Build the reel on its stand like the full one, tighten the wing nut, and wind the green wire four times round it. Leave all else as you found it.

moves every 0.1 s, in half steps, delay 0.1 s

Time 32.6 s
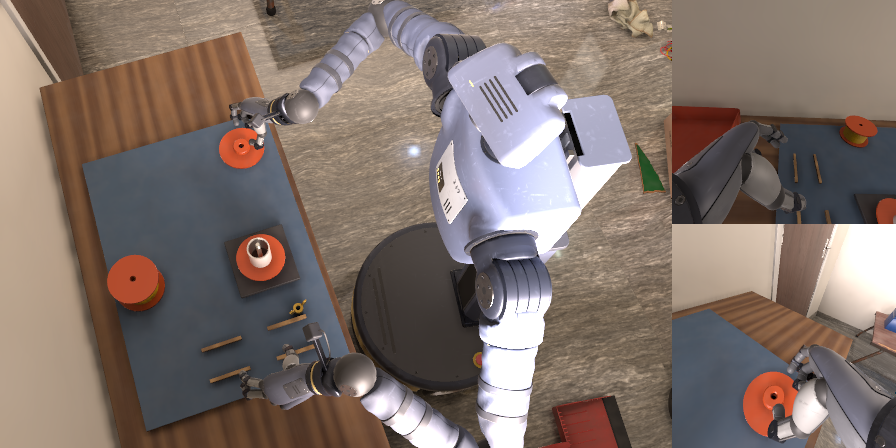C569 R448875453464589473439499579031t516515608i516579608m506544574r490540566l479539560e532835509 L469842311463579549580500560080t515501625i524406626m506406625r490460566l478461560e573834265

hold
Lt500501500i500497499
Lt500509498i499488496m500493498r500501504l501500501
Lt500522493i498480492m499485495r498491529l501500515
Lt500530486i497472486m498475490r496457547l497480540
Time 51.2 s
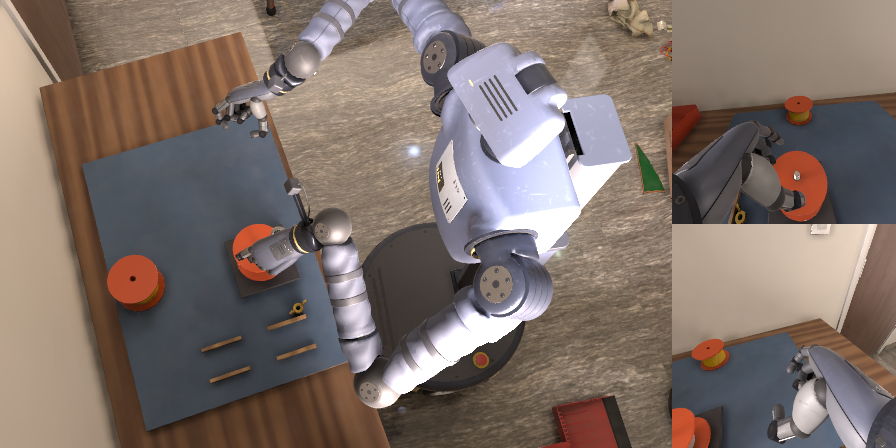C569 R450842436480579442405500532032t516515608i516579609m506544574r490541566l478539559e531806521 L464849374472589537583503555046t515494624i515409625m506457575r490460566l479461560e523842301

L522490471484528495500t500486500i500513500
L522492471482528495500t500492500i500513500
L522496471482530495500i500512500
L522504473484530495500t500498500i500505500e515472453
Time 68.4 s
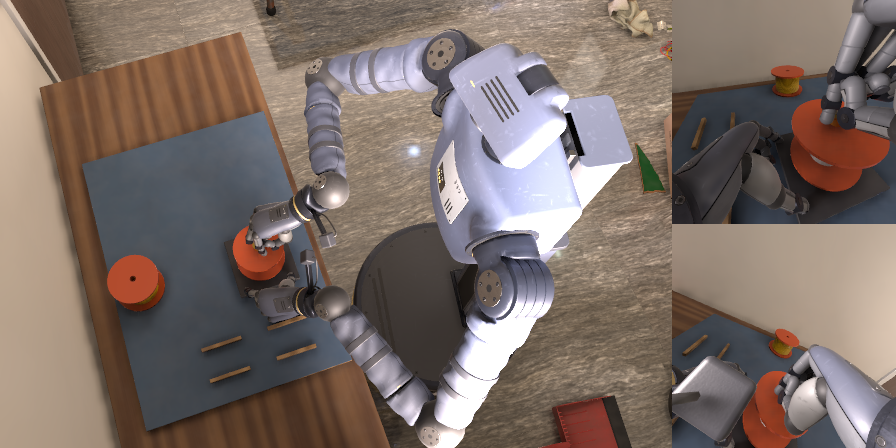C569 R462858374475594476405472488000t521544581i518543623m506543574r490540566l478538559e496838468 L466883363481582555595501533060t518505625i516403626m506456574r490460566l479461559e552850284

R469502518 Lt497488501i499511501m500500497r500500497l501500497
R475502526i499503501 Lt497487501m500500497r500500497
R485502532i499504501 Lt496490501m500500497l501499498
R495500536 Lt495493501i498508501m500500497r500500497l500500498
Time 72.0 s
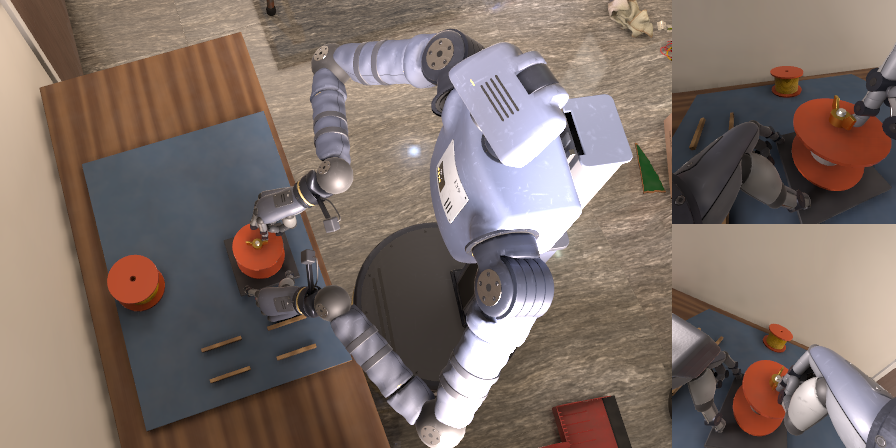C569 R466859381475594476405472488000t521544580i517548624m506543574r490540566l478538559e500839474 L466884364480581555595501533056t521502625i518404626m506456570r490459562l479460556e552850284

R487500464 Lt494500500m500500501r500500501
R475502472 Lt494499500
R469502482i499503501
R470502493e489488496
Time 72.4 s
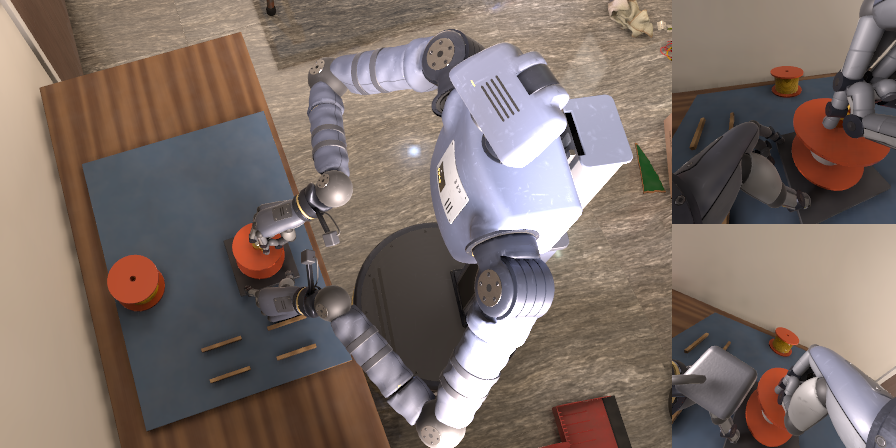C569 R464859375475594476405472488000t521544580i518545624m506543574r490540566l478538559e498840468 L466884364480581555595501533056t521501625i518404626m506456571r490459563l478460557e552850285

R473502500 Li498502500
R474502506i499504501
R478502511
R480502514i499505501 Lt494500500i498501500
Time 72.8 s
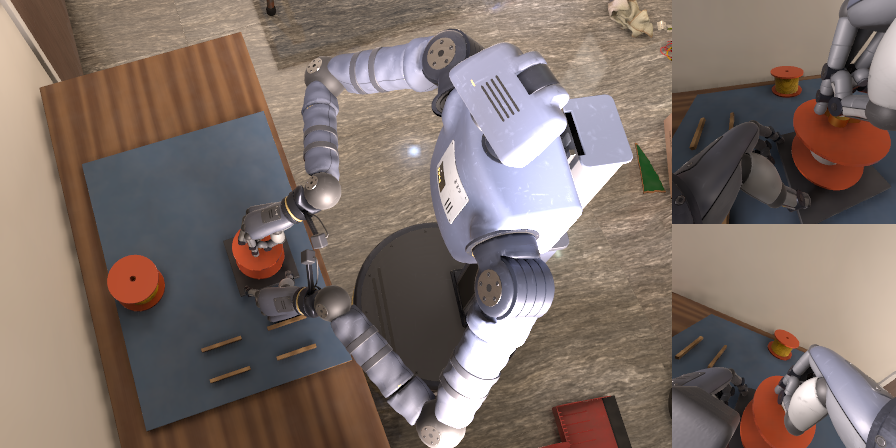C569 R458859375475594476405472488000t521544580i518545624m506543574r490540566l478538559e497838470 L466884364480581555595501533056t521501625i518404626m506456571r490459563l478460557e552850285

R485500519 Li497501500
R488500521i499506501 Lt494501500m500500501l501500501
R492502520i499506501 Lr500500501
R495502513i499507502 Lt493500500
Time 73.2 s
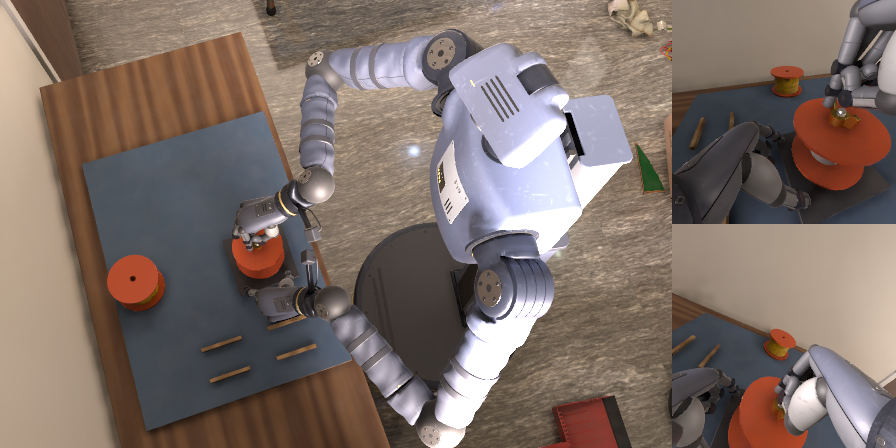C569 R456859379475594476405472488000t521544580i517546624m506543574r490540566l478538559e498837474 L466884364480581555595501533056t522501625i518404626m506456571r490459563l479460557e552850285

Ri498508502 Lt493498500i497503500r499500500
Ri498508502 Lt494496500i498505501m500500498r500500498l500500498
Ri498508502 Lm500500497r500500497
Lm500500497l500500498
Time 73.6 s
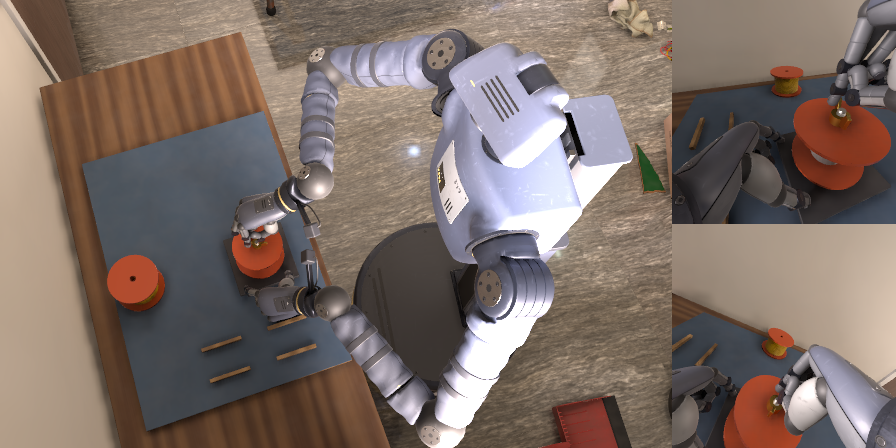C569 R456859380475594476405472488000t521544580i517549625m506543574r490540566l478538559e498836474 L466884364480581555595501533056t522501625i518404626m506456570r490459562l479460556e552850285

R498502505 Lt493497500i497505500m500500497r500499498l500499498
R500502509
R501502511
R502502513i499503500 Lt493498500i497504500
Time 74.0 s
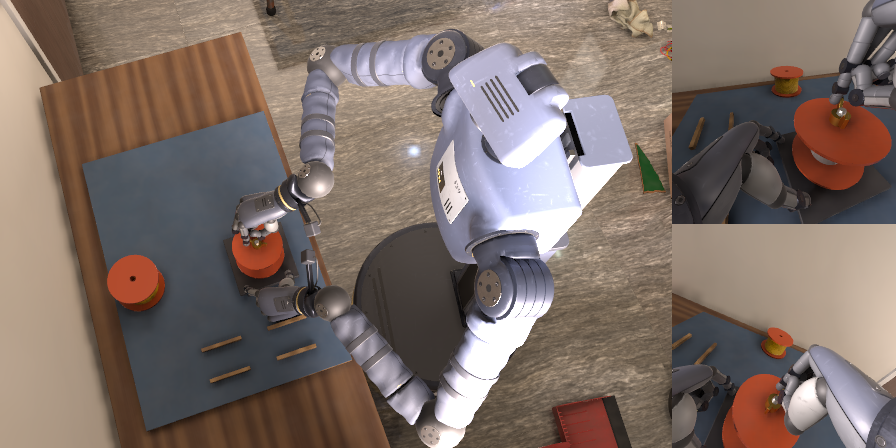C569 R456859381475594476405472488000t521544580i516552626m506543574r490540566l478538559e498836475 L466884364480581555595501533056t522501625i518404626m506456567r490459560l478459554e552850285

R502502513 Li497502500m500500501l500500501
R504502512i499502500 Lt494499500m500500502r500500501l500501501
Lt493500500m500500503r500501502l501501502
Ri499501500 Li496501500
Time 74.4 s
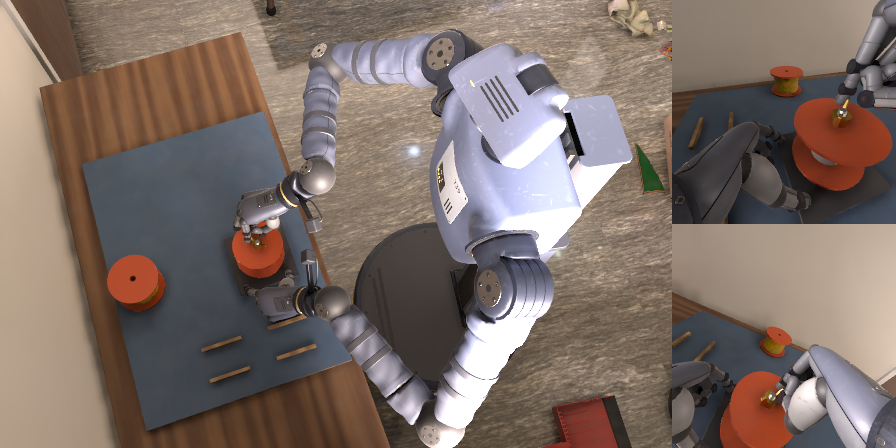C569 R457859383475594476405472488000t521544580i516553626m506543574r490540566l478538559e499836477 L466884364480581555595501532056t522502625i519404626m506456569r490459561l478460555e552851285

Li496500500m500500502r500501502l501500502
Ri500500499 Lt493500500m500500502
Lr500500502
R503502505 Lt493501500m500500502l500500501
R506502508i500500499 Lt493500500
R509502509 Lt493499500i496501500
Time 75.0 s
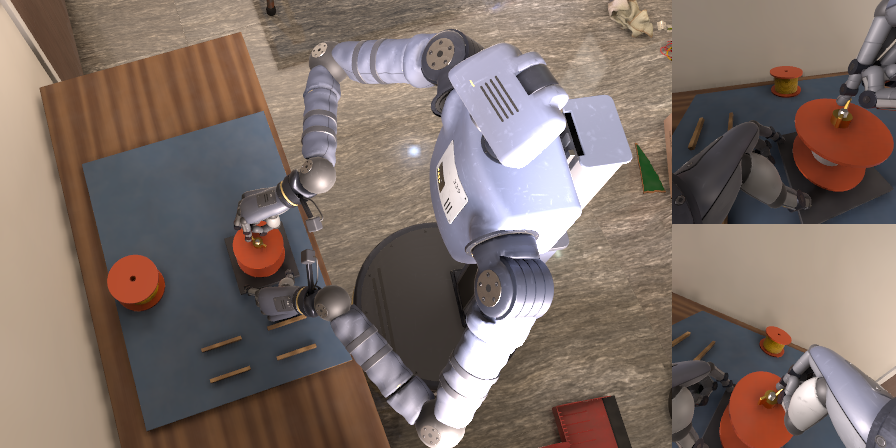C569 R457859383475594476405472488000t521544580i517552626m506543574r490540566l478538559e500836478 L466884364480581555595501532057t522502625i519405626m506456572r490460564l479460558e552851285

R510502511 Lt493496500i496503500m500500499r500500499l500500499
R512504510i500498499 Lt494495500i497504500m500500497r500500498l500500498
R511504508 Lt494494500i497505500r500500497
R510502506 Li497504500m500500497r500500497l500500498
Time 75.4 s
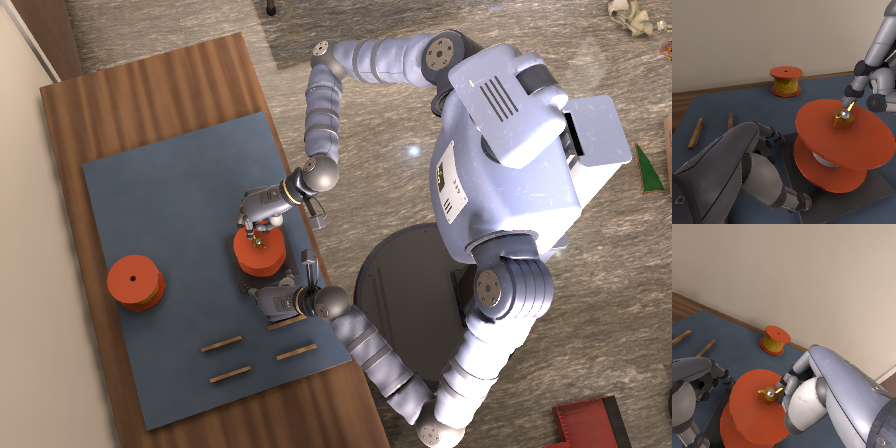C569 R459859384475594476405471488000t521544580i516555626m506543574r490540566l478538559e500836479 L466884364480581555595501532057t522503625i519405626m506456570r491460562l479460556e552851285

Lt493496501i496502500m500500497r499499498l500499498
Ri500495498 Lt493497501i496501500m500500499l500500499
Lt494498501i496500500r500499501
Ri501494498 Lt494499500i496499500m500500502r500500502l501501501
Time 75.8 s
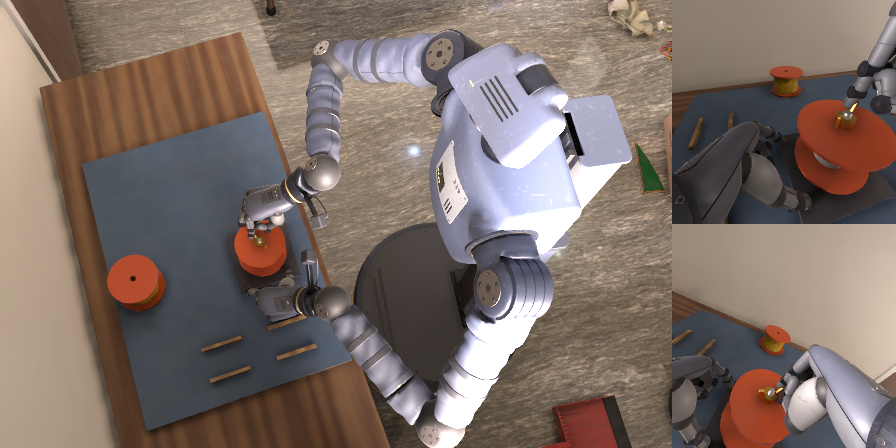C569 R459859384475594476405472488000t521544580i516554626m506543574r490540566l478538559e500837479 L466884364480581555595501532056t522503625i519406626m506456568r490459561l478460555e552850285

R506504504i501493498 Lm500500502l501500502
R511504504 Lt494496500i496502500
R513502505i501492497 Lt494492501i496505500m500500499r500500499l500499499
R515502504 Lm500500497r500500497l500500498
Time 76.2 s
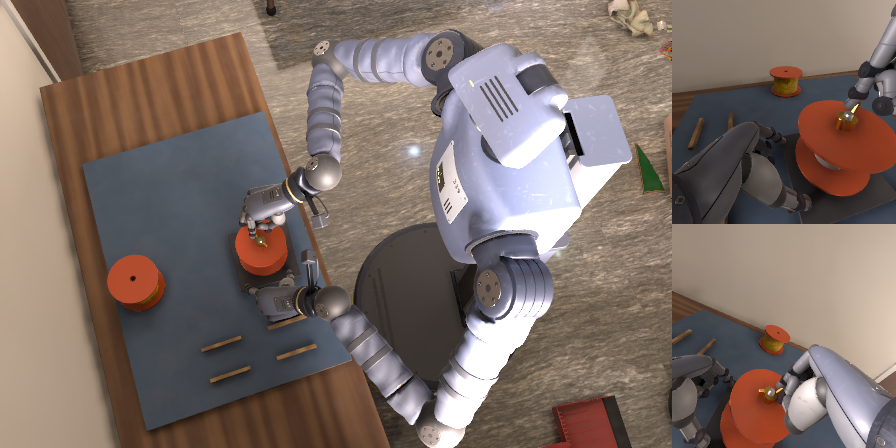C569 R460859385475594476405471488000t521544580i516555626m506543574r490540566l478538559e501837479 L466884364480581555595501532057t521504625i519407627m506456570r490459562l479460556e552850285

Lt494492501l500500498
Lt494494501i496502500m500500497r500499497l500499498
Ri501490497 Lt494496500i496500499l500499499
Ri502490496 Lt494497500i496499499m500499500r500499500
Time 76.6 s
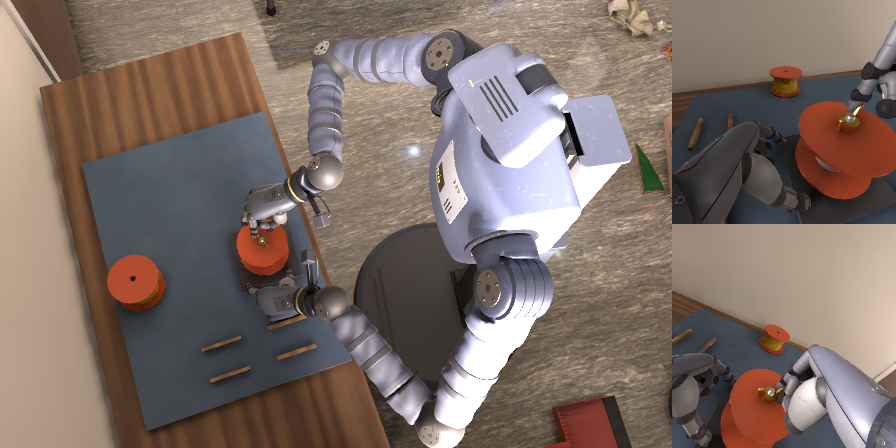C569 R461859385475594476405471488000t521544580i516554626m506543574r490540566l478538559e501837479 L466884364480581555595501532055t521503625i519408627m506456566r490458559l478459554e552850285

R506504499i502489496 Lm500500502r500500501l501501501
R502502499e496494500 L502514495t494497500i496498499r500501502l501501502
R495500498i502489496 L501506493t494498500m500501503r500501502
R492490497i502489495 L502488490i496498500r500501503l500500502
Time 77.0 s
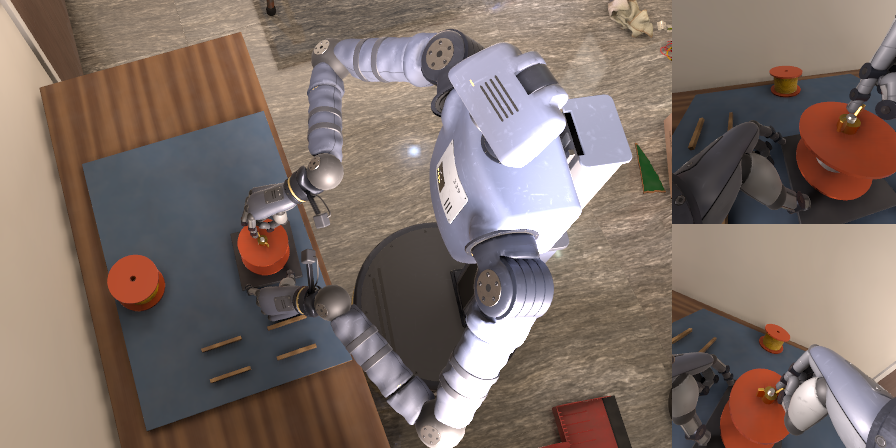C569 R460859385475594476405472488000t521544580i517550625m506543574r490540566l478538559e500836479 L466884364481581555595500532056t520503625i517406626m506456568r490459561l479460555e552850284

R491478495i502489496 L503464487i498498500m500500503l500500502
R495462498499498498500i501492496 L505440484t498502500i500497500m500500505r500500502
R496450502497492499500i500496498 L511432477497500499500r500500502l500500502
R494452505496484500500i499504502 L515436463492500497500r500500502e492458462
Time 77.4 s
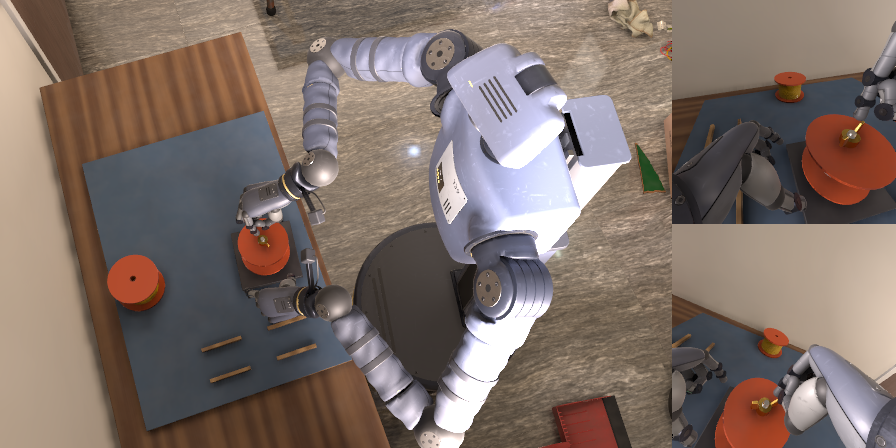C569 R458851385477594475405472486000t521544580i519539620m506543574r490540566l478538559e498833479 L467873360481582554594500533058t515503625i515403626m506457573r490459563l479460557e551846280

R490462507493476499500i499506503 L520444446487500495500r500500502l500500502
R489466510491470500500i499505503 L525452429483500493500r500500502
R487466511491468500500i499503501 L532460420479502493500
R487466511491468500500 L535464413476502492500l500501501
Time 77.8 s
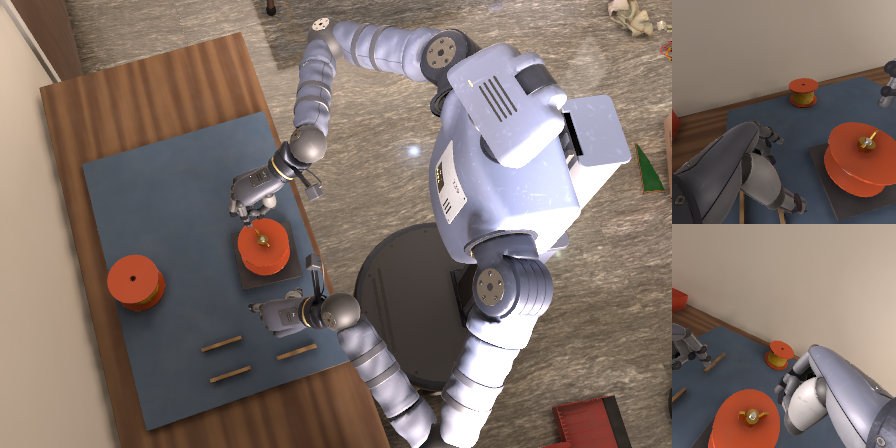C569 R456843386483592465410471468000t521544580i518546624m506543574r490540566l478538559e499826489 L473862345485589542594500533059t515504625i515403626m506457574r490459566l478460559e553834269

R487468509490470498500i500502501e508456543 L534466412475500490500
R487466509490470498500i500502501 L533464412475500490500
R486468512491468500500 L533464412476500492500
R486468512489468501500i500502501 L534466412476500492500
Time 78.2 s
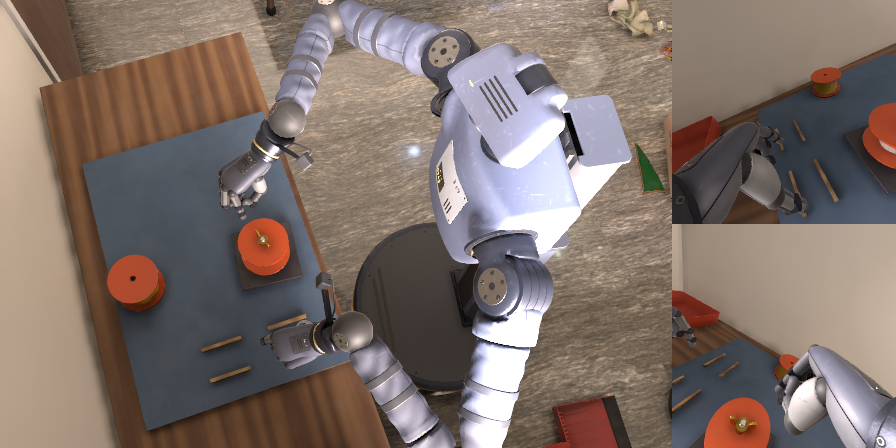C569 R453836388493590457420469449000t521544580i518547624m506543574r490540566l478538559e501816497 L480854324491596525595501533059t515504625i515403626m506457574r490459566l478461560e561820259

R487468509488470499500 L534466412475500490500
R490474507492476497500 L534466412475500490500
R491480504495482498500 L532466415476500492500
L526474431480500492500
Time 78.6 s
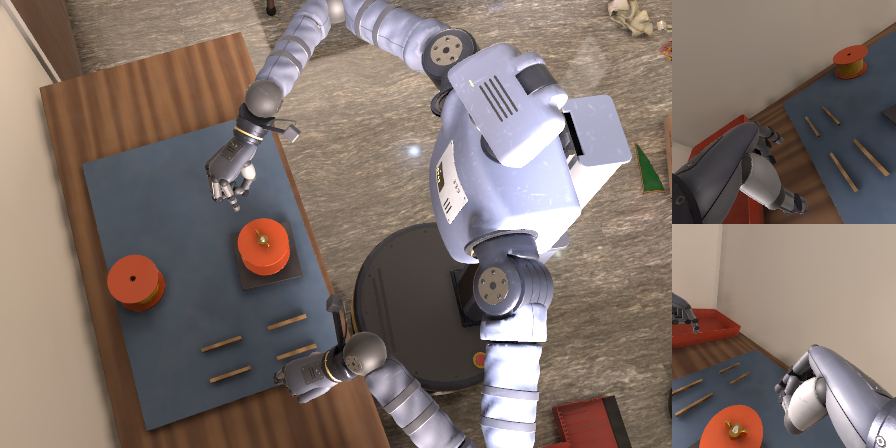C569 R451830389502587450430466437000t521544580i518547624m506543574r490540566l478538559e501811500 L488847304497600506594501533059t515504625i515403626m506457574r490459566l478461560e572804253

R501498502498496501500 L518482451486500494500
L509490473
hold
hold
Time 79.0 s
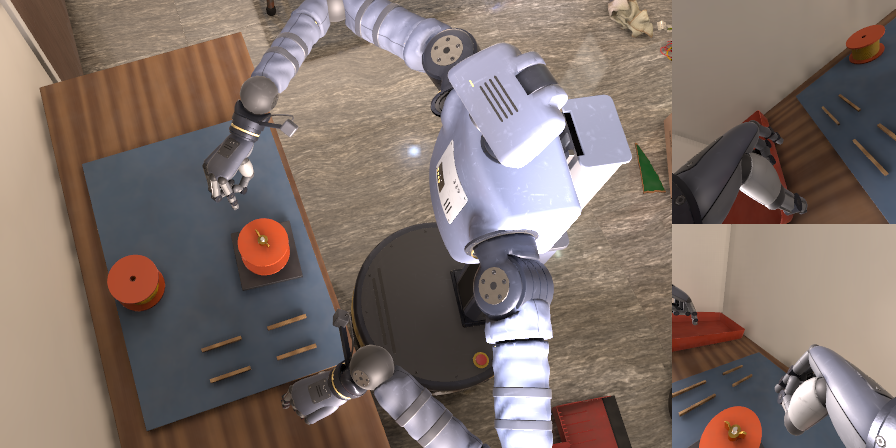C569 R451829390503586450432465436000t521544580i518547624m506543574r490540566l478538559e501811500 L491844297500600500595500533059t515504625i515403626m506457574r490459566l478461560e576799252

hold
B499500500
R500500500 B492500500
B479500500
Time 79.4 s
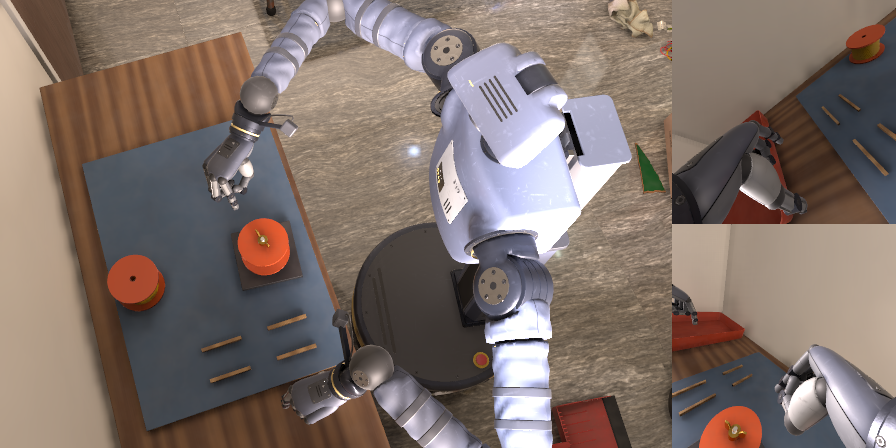C569 R452830390503586450431465436000t521544580i518547624m506543574r490540566l478538559e503811501 L491845297500600500595500533059t515504625i515403626m506457574r490459566l478461560e577799252

B465500500
B454500500
B446500501
B442500501
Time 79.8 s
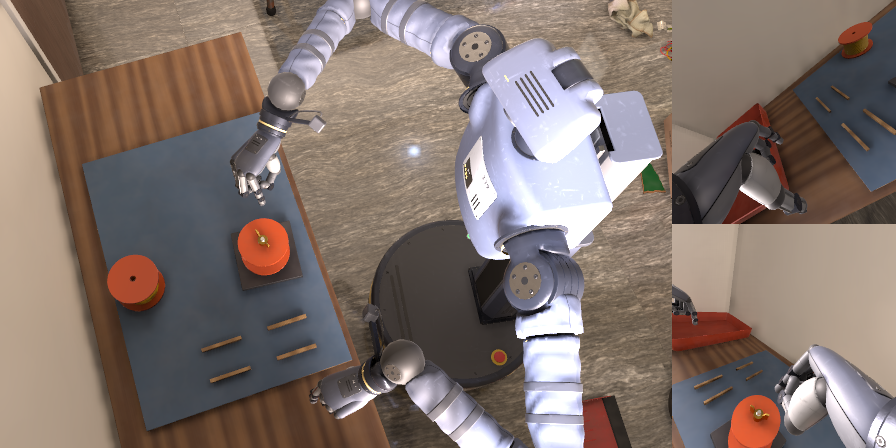C569 R471829393503586450431465436000t521544580i518547624m506543574r490540566l478538559e522811504 L511844300500600500595500532059t515504625i515403626m506457574r490459566l478461560e596799255

B443500500
B448500500
B456500500
B468500500
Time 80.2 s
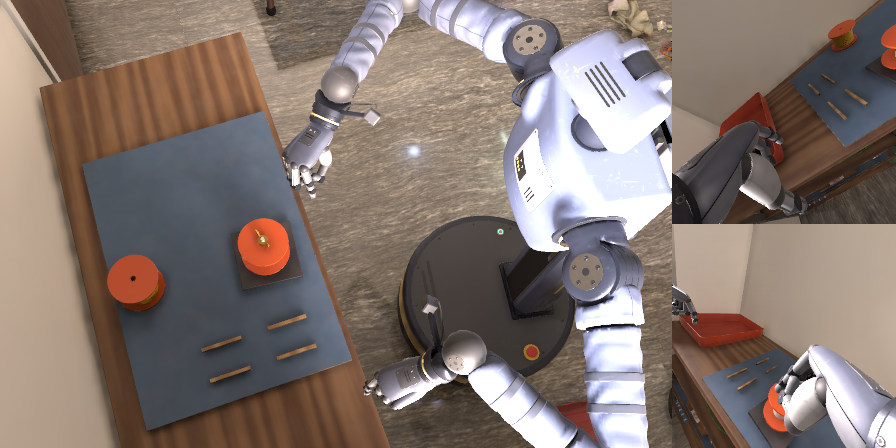C569 R495829397503586450431465436000t521544580i518547624m506543574r490540566l478538559e545811507 L534844304500600500595500532059t515504625i515403626m506457574r490459566l478461560e619799259

B482500500
hold
hold
hold
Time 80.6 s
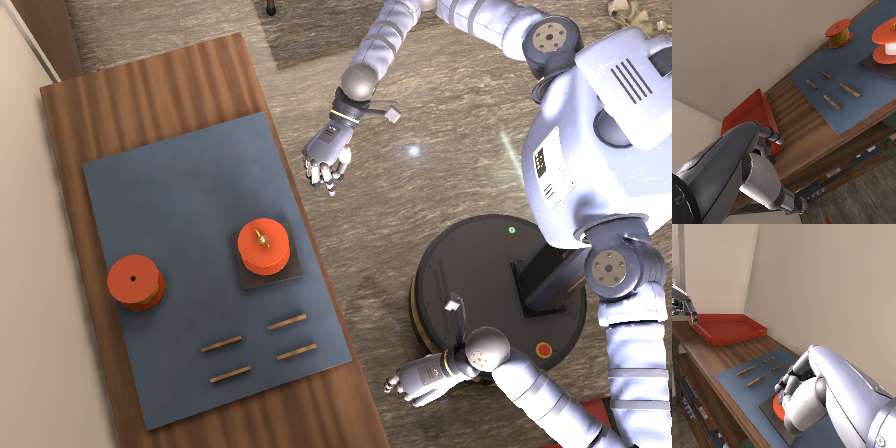C569 R499829397503586450431465436000t521544580i518547624m506543574r490540566l478538559e549811508 L538844304500600500595500533059t515504625i515403626m506457574r490459566l478461560e624799259

hold
hold
hold
hold
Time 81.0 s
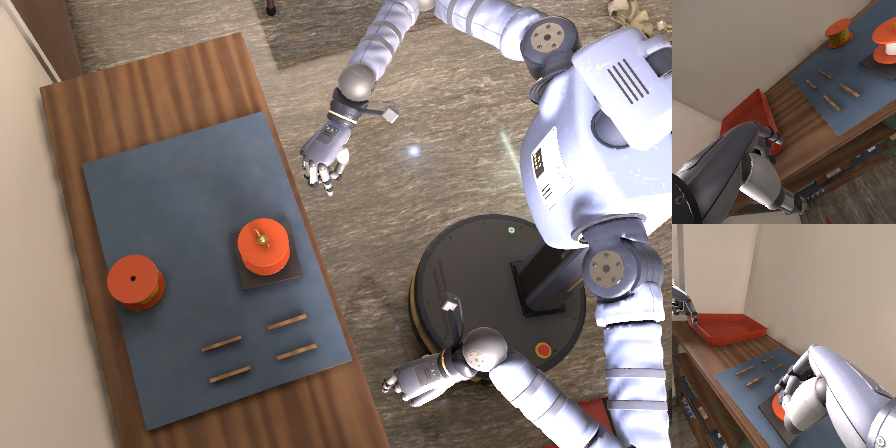C569 R499829397503586450431465436000t521544580i518547624m506543574r490540566l478538559e549811508 L538844305500600500595500533059t515504625i515403626m506457574r490459566l478461560e623799259

hold
hold
hold
hold
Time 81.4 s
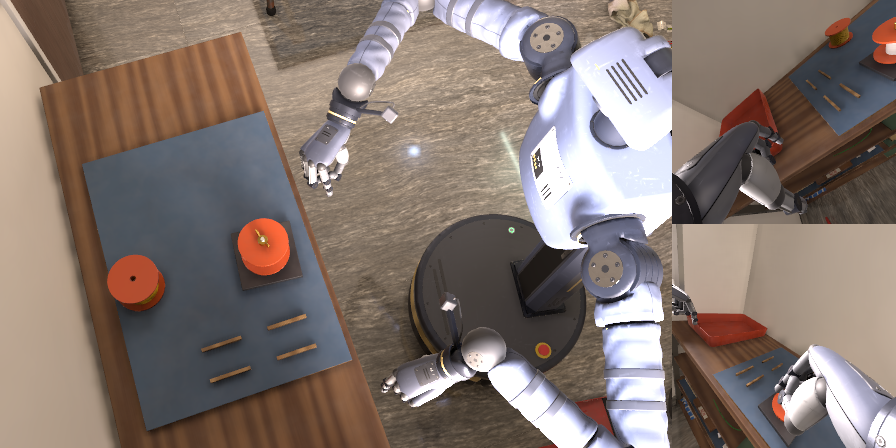C569 R499829397503586450431465436000t521544580i518547624m506543574r490540566l478538559e549811508 L538844305500600500595500532059t515504625i515403626m506457574r490459566l478461560e623799259

Lt500501500i500498500
Lt500504499i500495499
Lt500507499i500493499
Lt500507498i500494498
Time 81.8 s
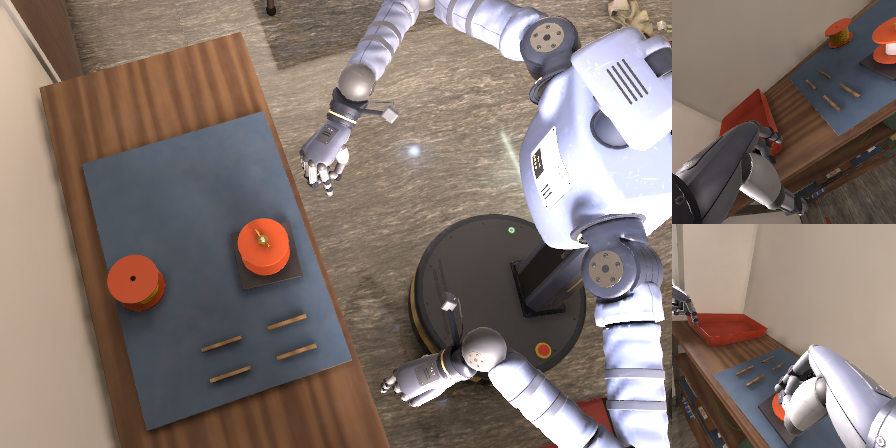C569 R498829397503586450431465436000t521544580i518547624m506543574r490540566l478538559e549811508 L538844304500600500595500532065t515507624i515398625m506457574r490459566l478461560e623799259

Lt500505499
hold
hold
hold
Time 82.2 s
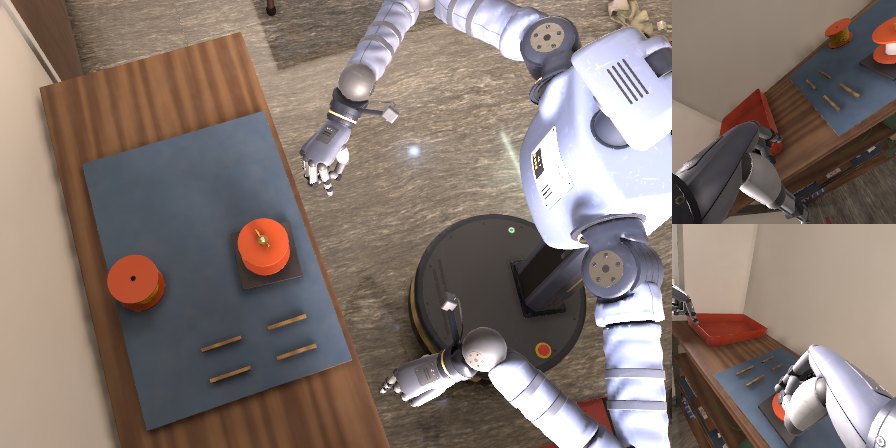C569 R499829397503586450431465436000t521544580i518547624m506543574r490540566l478538559e549811508 L538844304500600500595500532070t515512623i515399625m506457574r490459566l478461560e623799259

hold
Rt500500502i499503501
Rt499499515i499516504m500501510
Rt497484536i501536504m499508529
Rt494456541i502544501m499535547
Rt495450528i505538498m500555540l501501500
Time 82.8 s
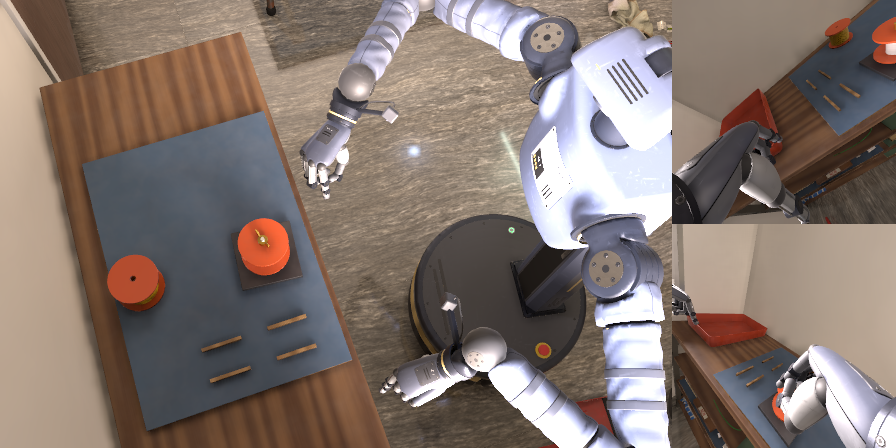C569 R499829397503586450431465436005t520538606i517569629m505546594r490540566l478538559e549811508 L538844304500600500595500532070t515512623i515399625m506457574r490459566l478461560e623799259

Rt497459509i506529495m501552522
Rt499479498i505518496m501533504
Rm501514499
hold
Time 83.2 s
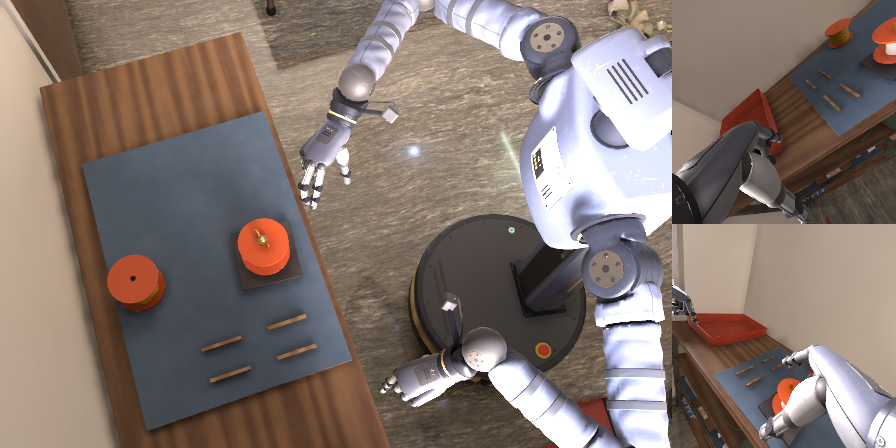C569 R499829397503586450431465436096t515490624i523603625m506603626r490540566l478539559e549811508 L538844304500600500595500532070t515512623i515399625m506457574r490459566l478461560e623799259

hold
Rm500501500
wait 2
R500502500 L500502500
R500514500e500514500 L500514500e500514500
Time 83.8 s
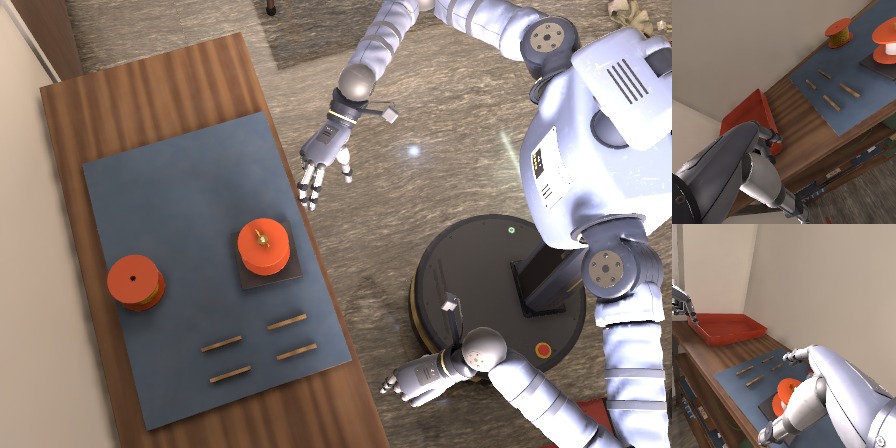C569 R499830397503586450431465436096t515488623i524606624m506606625r490540566l478539559e549811508 L538844304500600500595500532070t515512623i515399625m506457574r490459566l478461560e623799259

R500530500e500530500 L500530500e500530500
R500536500e500538500 L500536500e500538500
R500528500e500532500 L500530500e500532500
R500514500 Le500518500
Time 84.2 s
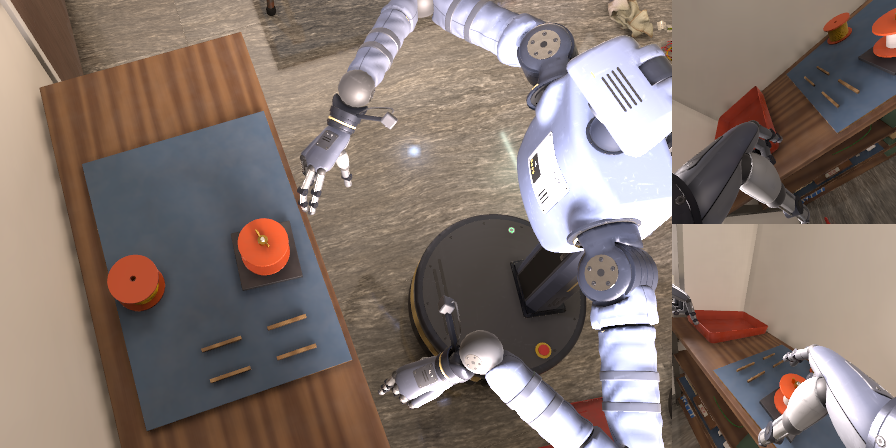C569 R498837397503586450431465436096t515488623i524606624m506606625r490540566l478539559e549818508 L538851304500600500595500532070t515512623i515399625m506457574r490459566l478461560e623806259

hold
L500500500
L500502500
R500502500
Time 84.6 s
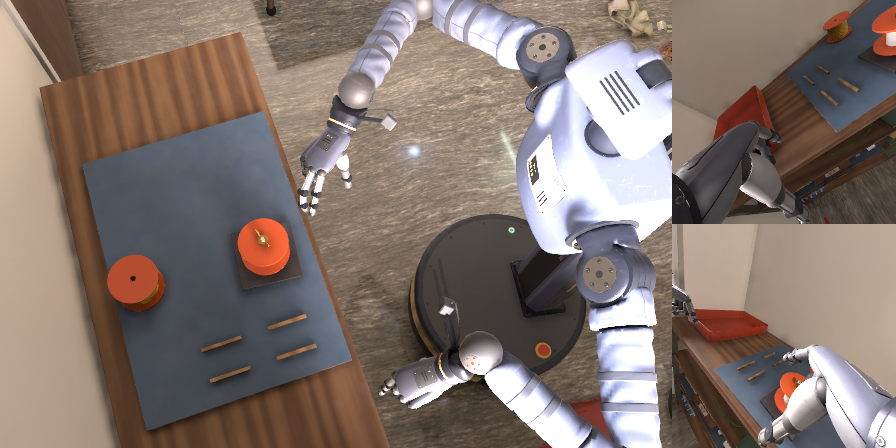C569 R499837397503586450431465436096t515488623i524606624m506606625r490540566l478539559e549818508 L538852304500600500595500532070t515512623i515399625m506457574r490459566l478461560e623807259

hold
hold
hold
R500518491498496501500t500504501i500496501m500498500 L504520500t500498500i500501500
R500540482497492499500t500515501i500487501m500489500 L511546499t500490501i500509500
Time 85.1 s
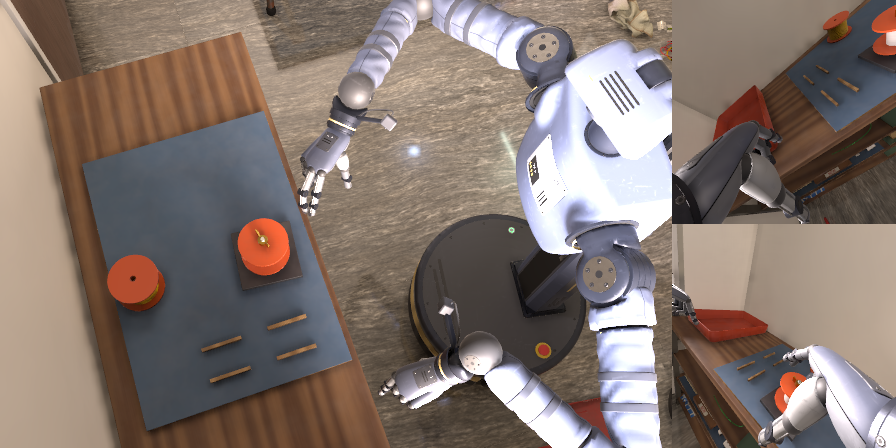C569 R499838397503586449432465435096t515488623i524605624m506606625r490540566l478539559e549819507 L538853304500600500595500533069t515512623i515400625m506457574r490459566l478461560e624807259

R501562470497486499500t500517501i500486501m500487500 L514570497t500487501i500510500
R501576462496482500500t500514501i500488500m500488500 L519588497t500486499
R499584458493482499500t500513500i500489500m500488500 L521596497t500488493i500509489
R499586458493482499500t500514500i500488500m500488500 L521598497t500486485i500511483
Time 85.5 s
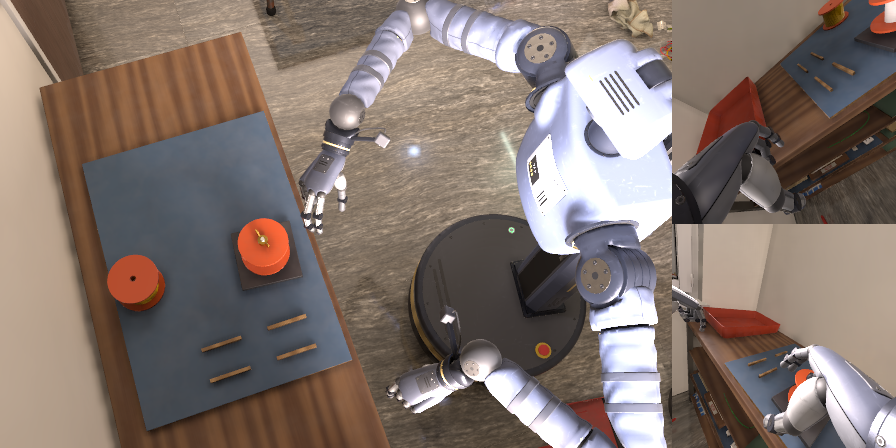C569 R499854389511584447440463429068t515507625i524588625m506591625r490540566l478539559e547828501 L542872304500600500595500532046t515495622i515412624m506457574r490459566l478461560e626808260

R500584460494482501500i500488500m500488500 L517598498t501489484i501510483
R501582462494482501500t500504500i500495500m500489500 L514596497t501488489i501509491
R500566469496486502500t500502500i500495500m500495500 L514596497t501488495i501510497
R500548478498490501500t500498500i500499500m500501500 L510598497i501512500
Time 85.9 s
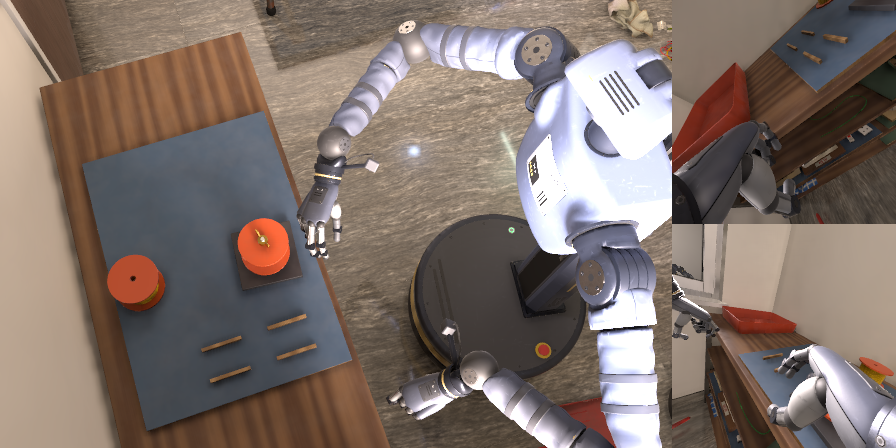C569 R499871380518582446450460423046t515516624i524578626m506577625r490540566l478539559e547840490 L545893303500600500595500532024t516480607i516426608m506457574r490459566l478461560e627816261

R501524488t500504500i500496500m500499500r500500499 L507598496t500497499i500501499
Rt500501500i500499500m500498500r500501500 L504598498t500499499i500501499m500500498r500500499l501500498e491552518
Rt500505499i499497499m500496499r500500499 L502598499t500499500i500503500m500499500r500501500l501500500
Rt500499500i500501500m500498500r500500501 L498596496t500501500i500502500
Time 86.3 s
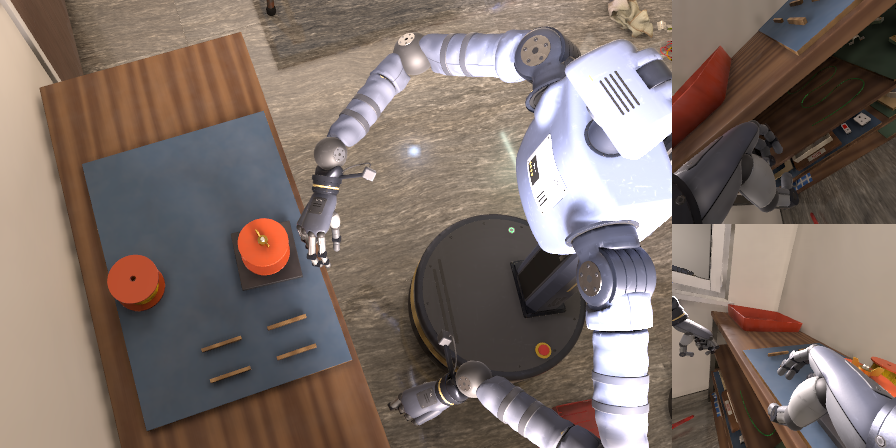C569 R499874379519582446452460422042t515519624i524575625m506576625r490540566l479539559e547842488 L546915303500600500595500532017t516475606i517431607m506457573r490460565l479461559e625828265

Rt500499500i500501500 L492594493t500500499i500505499m500500499r500500499l500500499
L482588491t501499500i500501500m500500501r499500500l500500501
L464580486t501497500i501503500m500501500r500500499l500500499
L448570481i500500501m500500501r500500501l500500501
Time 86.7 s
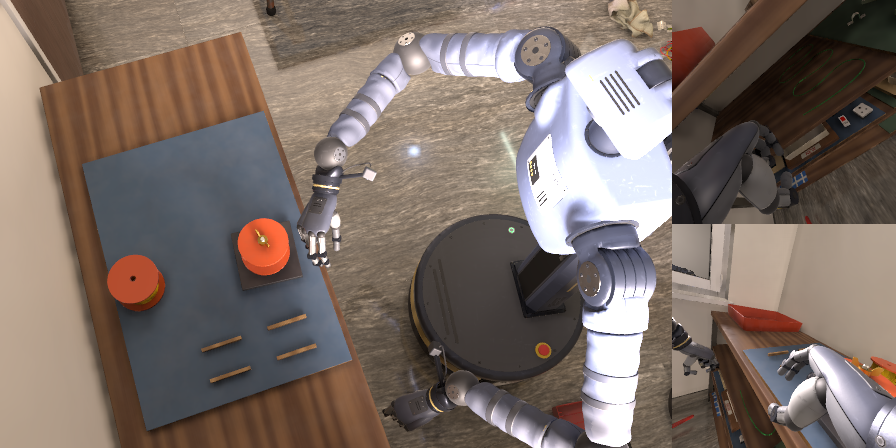C569 R499874379519582446452460422043t515518624i524576625m506575625r490540567l478539559e547842488 L542936301500600500595500532014t517474606i518434607m506457574r490460565l479461559e622842272

Rr500500499 L449552483t500499500i500501500
L462534487t500497499i500504499m500500498r500499499l500500499
L480516492t500499500i500501500m500500501r500499500l501500500
Lt500497499i500502499m500500499r500500499l500500499
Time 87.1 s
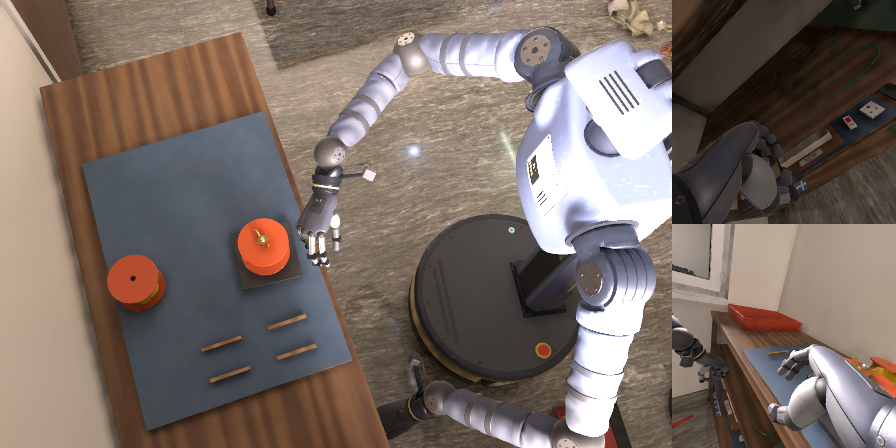C569 R499875379519582446451460422043t515518624i524576625m506575625r490540566l479539559e547842488 L534944298500600500595500532010t517472606i518437607m506457573r490459565l479461559e616848278

Lt500500501i499498501m500500501r500500501l500500501
Li500498501
L498500501m500500501r500500501
L489504510497502499500i500499500
